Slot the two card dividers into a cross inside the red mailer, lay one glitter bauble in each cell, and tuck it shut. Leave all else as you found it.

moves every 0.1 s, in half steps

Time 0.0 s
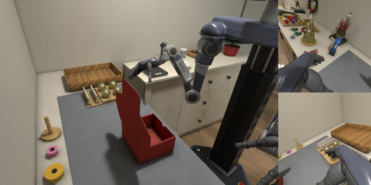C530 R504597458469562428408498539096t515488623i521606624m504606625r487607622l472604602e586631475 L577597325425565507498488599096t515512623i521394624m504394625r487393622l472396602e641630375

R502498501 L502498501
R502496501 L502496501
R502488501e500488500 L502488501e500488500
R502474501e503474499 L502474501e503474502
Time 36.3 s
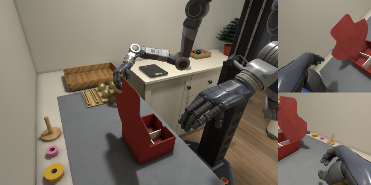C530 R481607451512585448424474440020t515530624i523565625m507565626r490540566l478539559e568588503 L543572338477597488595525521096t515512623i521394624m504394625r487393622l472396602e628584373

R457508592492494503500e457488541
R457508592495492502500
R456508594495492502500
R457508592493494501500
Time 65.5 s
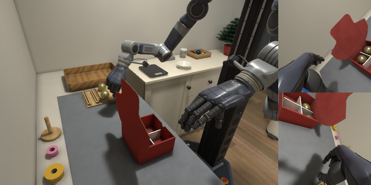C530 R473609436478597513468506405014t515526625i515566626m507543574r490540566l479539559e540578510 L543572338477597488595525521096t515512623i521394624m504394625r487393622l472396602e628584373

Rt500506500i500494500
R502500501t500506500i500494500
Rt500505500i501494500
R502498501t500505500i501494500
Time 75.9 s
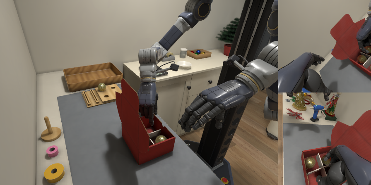C530 R516603382522597499470506405030t515515624i515578626m506544574r490540565l479539559e527570483 L543572338477597489595525521096t515512623i521394624m504394625r487393622l472396602e628584373

R446498587509500531500e500510558
R446500587510500529500e505508558
R445500584510500529500e513510555
R447502585508500529500e520512554
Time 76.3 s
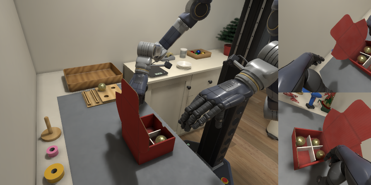C530 R503603401499600506469505405030t515515624i515578626m506544574r490540566l478540559e529573496 L543572338477597488595525521096t515512623i521394624m504394625r487393622l472396602e628584373

R447504585507500526500
R446506587507500521500
R446510587507500521500
R447510585507500521500
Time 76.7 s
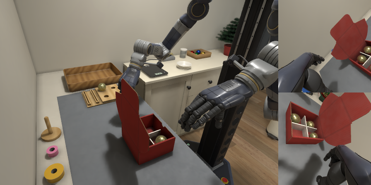C530 R488605423479597511468504405030t515515624i515578626m506544574r490540566l478540559e537576508 L543572338477597488595525521096t515512623i521394624m504394625r487393622l472396602e628584373

R447510585507500521500e533508545
R446510587507500521500e534506544
R446510587507500521500e537506538
R447510585507500521500e537506534
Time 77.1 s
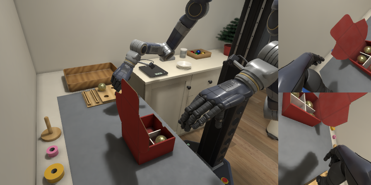C530 R477607440465593515467503406030t515516624i515578626m506544574r490540566l478540559e545578517 L543572338477597488595525521096t515512623i521394624m504394625r487393622l472396602e628583373

R447512585506500523500e535504533
R447510585505500522500e534502530
R447510585506500521500
R447512585507500521500
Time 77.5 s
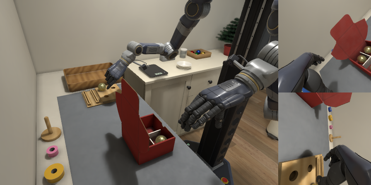C530 R464609459450585519467502406030t515516624i515578626m506544574r490540566l478540559e553579524 L543572338477597488595525521096t515512623i521394624m504394625r487393622l472396602e628584373

R447512585507500521500
R456508572505500518500
R466506555504500515500
R482502531
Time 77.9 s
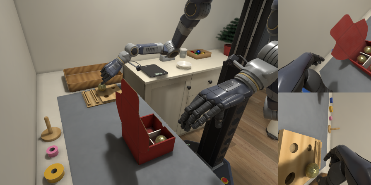C530 R453611475439576522467501406030t515515624i515578626m506544574r490540566l478540559e556578529 L543572339477597488595525521096t515512623i521394624m504394625r487393622l472396602e628584373

hold
hold
hold
hold
hold
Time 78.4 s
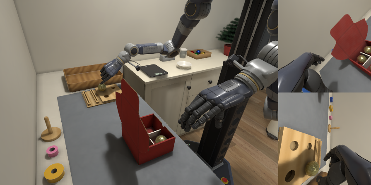C530 R453611476438576522467501406030t515516624i515578626m506544574r490540566l478540559e556577529 L543572338477597488595525521096t515512623i521394624m504394625r487393622l472396602e628584373

R504498497
hold
hold
hold
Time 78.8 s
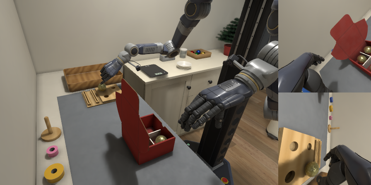C530 R453611475439576522467501406030t515516624i515578626m506544574r490540566l478540559e556577529 L543572338477597488595525521096t515512623i521394624m504394625r487393622l472396602e628584373

R496520505t500494500i500506500
R488542507
R486546506i500505500
R488538507
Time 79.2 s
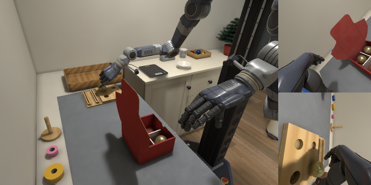C530 R451617476439576522467501406038t515511624i515583626m506544574r490540566l478540559e555577529 L543572338477597488595525521096t515512623i521394624m504394625r487393622l472396602e628584373

R494520504
R499504502
hold
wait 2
Rt500505500i500496500
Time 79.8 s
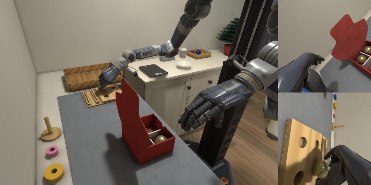C530 R449621477439576522467501406039t515510624i515584626m506544574r490540566l478540559e554577528 L543572338477597488595525521096t515512623i521394624m504394625r487393622l472396602e628584373

Rt500506500
Ri500495500
Rt500504500i500495500
Rt500503500i500495500
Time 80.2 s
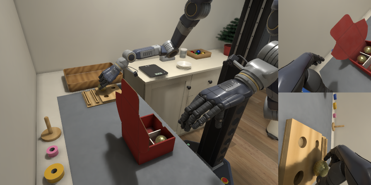C530 R449621477439576522467501406030t514516625i515578626m506544574r490540566l478540559e554577528 L543572338477597488595525521096t515512623i521394624m504394625r487393622l472396602e628584373

Rt500499500i500494500
Ri500494500
Rt501503500i501497500
R504496497t501508499i501496499m500500497r500501498l501500498
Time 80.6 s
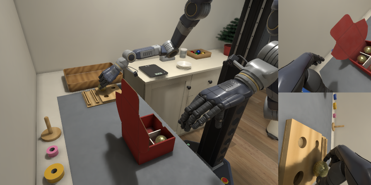C530 R449621477439576522467501406029t515515625i515574626m506544574r490540566l478540559e554577528 L543572338477597488595525521096t515512623i521394624m504394625r487393622l472396602e628584373

R512480484499502497500r500500497
R524462465496502494500t500508499i500494499m500500497r500500497l501500497e495502493
R537462442495500488500m500500497r500500497
R548470425495500484500i500495500m500500497r500500497l500500498
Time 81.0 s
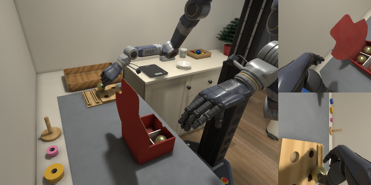C530 R455614467444580520466500406019t515523624i515569625m507544570r490540562l479540556e554578527 L543572339477597488595525521096t515512623i521394624m504394625r487393622l472396602e628584373

R553476419494500481500t500503500i500496500m500500497l500501498
R552478421494500481500t500500501i499499501m500500505r500500505l500499504
R535484448497500487500t500502501i499497501
Rt500503500i500496500
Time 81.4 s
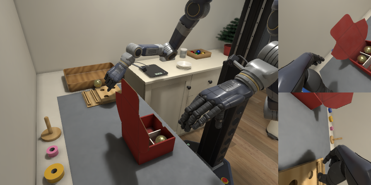C530 R464611453453586518466501406017t515524624i515568626m507543572r490540565l479539558e551579521 L543572338477597488595525521096t515512623i521394624m504394625r487393622l472396602e628584373

Rt500505500i501493500
R501498503t500505500i501493500
R502498501t500504500i501494500
Rt500504500i501493500
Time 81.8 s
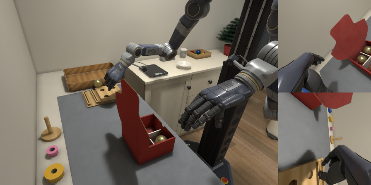C530 R464611453453586518466502406007t515530624i516559626m507544574r490540566l479539560e550579521 L543572338477597488595525521096t515512623i521394624m504394625r487393622l472396602e628584373

Rt500504500i501493500
Rt500504500i501494500
Rt500505500i500495499
Rt500505500
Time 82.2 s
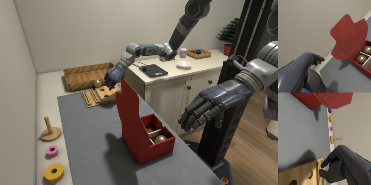C530 R464611453453586518466502406000t515535624i517552626m507544574r490540566l479539560e550579521 L543572338477597488595525521096t515512623i521394624m504394625r487393622l472396602e628584373

R497500510497506501500t500495500i498515501
R486498524492514498500t500485500i499520500
R476496540486520497500t500477500i499527500
R470496548483526498500t500476500i500525499
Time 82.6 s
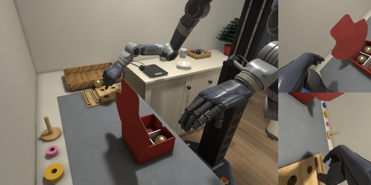C530 R460611459456588517455495411026t515519625i515575626m507544574r490540566l479539560e552580521 L543572338477597488595525521096t515512623i521394624m504394625r487393622l472396602e628584373

R468498551483528498500
R468498551483528498500i500508499
R470498552481528497500
R468496551483528498500
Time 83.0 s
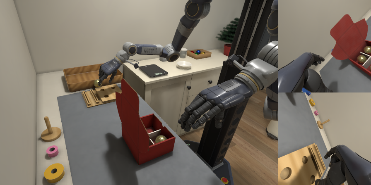C530 R454610469461591514439486422044t515506625i515587625m507544574r490540566l479539560e555581520 L543572338477597488595525521096t515512623i521394624m504394625r487393622l472396602e628584373

R468496551484528497500
R469496549483528498500
R469498549483528498500
R471498550483528498500e490494506
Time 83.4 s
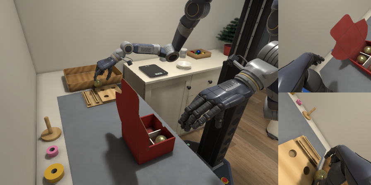C530 R446610481466594509422477442045t515506625i515587625m507544574r490540566l479539560e554581520 L543572338477597488595525521096t515512623i521394624m504394625r487393622l472396602e628584373

R473496545485524499500
R479498539487520498500
R486498524492514498500
hold
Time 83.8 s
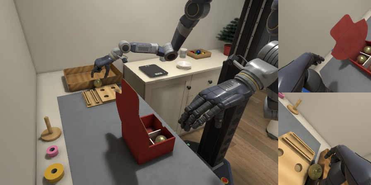C530 R442610488468595505415474454045t515506625i515587625m507544574r490540566l479539560e553580521 L543572339477597488595525521096t515512623i521394624m504394625r487393622l472396602e628584373

R502498501
hold
hold
R496518503t500501500i500497500
R491536505t500506500i500493500m500500498r500500498l500501498
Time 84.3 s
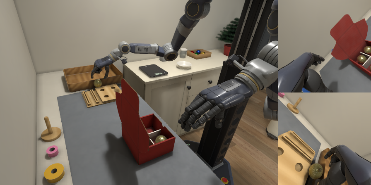C530 R441613488468595506415474454043t515506625i515585625m507544574r490540566l479539560e552580521 L543572338477597488595525521096t515512623i521394624m504394625r487393622l472396602e628584373

R492542503t500501500i500498500m499500500r500500499l500501500
R496536503t500506500i500495500m500500499r500500499l500500499
R500520500t499500500i500502500m500500501r500500501l500500501
Rt499500500
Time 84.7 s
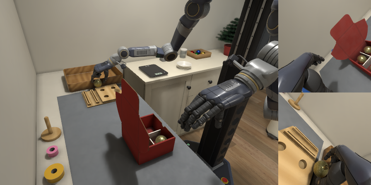C530 R440619488468595506415474454038t515511625i515582625m506544573r490540565l478539559e552580520 L543572338477597488595525521096t515512623i521394624m504394625r487393622l472396602e628584373

R502498501t500498500m500500501
hold
Rl501500500
hold
hold
R502498501
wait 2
Rt500504500i500494500
R502498501
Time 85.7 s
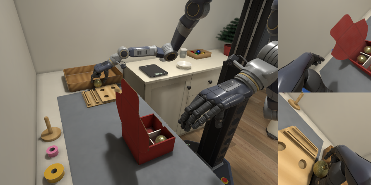C530 R440619489468595506415474454040t515509625i515584625m506544574r490540566l479539559e552580520 L543572338477597488595525521096t515512623i521394624m504394625r487393622l472396602e628584373

Rt500504500
Rt500503500i500495500
Rt500503500i500495500
Rt500504500
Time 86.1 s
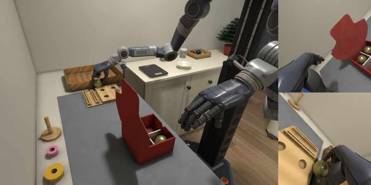C530 R440619489468595506415474454032t515514625i515576625m506544574r490540566l479539559e552580520 L543572338477597488595525521096t515512623i521394624m504394625r487393622l472396602e628584373

Rt500504500i500496500
Rt500500499i500501500
Rt500503500i500496500m500500499r500500499
Rt500505499i500494499m500500497r500500497l500500497
